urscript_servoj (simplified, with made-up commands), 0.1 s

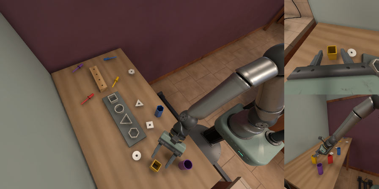R joints 57 26 38 120 88 22 50, 592 -109 110, 74 30 -61, 38 -92 1, 60. Torso joints 492. Base. Camera 731 -121 788, -32 -40 -86, -84 53 6
servoj([0.9862, 0.4465, 0.6619, 2.1002, 1.5370, 0.3772, 0.8778])
rq_move(115)
set_torso([0.492])
set_base([0.000, 0.000, 0.0000])

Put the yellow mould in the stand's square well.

servoj([0.9714, 0.4824, 0.6648, 2.0907, 1.5894, 0.3551, 0.8154])
